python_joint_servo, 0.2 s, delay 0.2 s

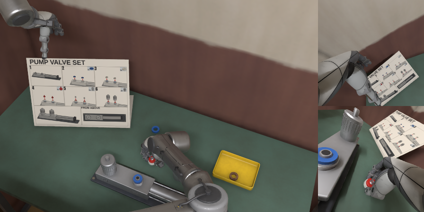R joints 45 79 -65 105 102 -36 -35, 581 -381 16, 0 0 -100, 53 85 0, 23, tips 15 28 134, 26 66 136, 7 69 135, -11 43 65. L joints 113 33 -68 62 -101 88 -127, 695 -44 480, 0 0 -100, -100 0 0, 104, tips 9 10 133, 25 -112 135, 6 -113 135, -11 -113 131. Torso joints 728. Camera -149 -529 1227, 64 10 -76, 15 -99 -1
right.servo_j([0.787, 1.379, -1.138, 1.833, 1.782, -0.631, -0.610])
right.gripper.move(0.023)
right.move_thumb(0.015, 0.028, 0.134)
right.move_index(0.026, 0.066, 0.136)
right.move_middle(0.007, 0.069, 0.135)
right.move_ring(-0.011, 0.043, 0.065)
left.servo_j([1.966, 0.576, -1.193, 1.076, -1.771, 1.541, -2.223])
left.gripper.move(0.104)
left.move_thumb(0.009, 0.010, 0.133)
left.move_index(0.025, -0.112, 0.135)
left.move_middle(0.006, -0.113, 0.135)
left.move_ring(-0.011, -0.113, 0.131)
torso.move(0.728)

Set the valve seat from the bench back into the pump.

right.servo_j([0.793, 1.389, -1.133, 1.845, 1.783, -0.638, -0.600])
right.gripper.move(0.008)
right.move_thumb(0.016, 0.046, 0.129)
right.move_index(0.024, 0.057, 0.132)
right.move_middle(0.007, 0.061, 0.132)
right.move_ring(-0.011, 0.045, 0.061)
left.servo_j([1.966, 0.576, -1.193, 1.077, -1.771, 1.541, -2.222])
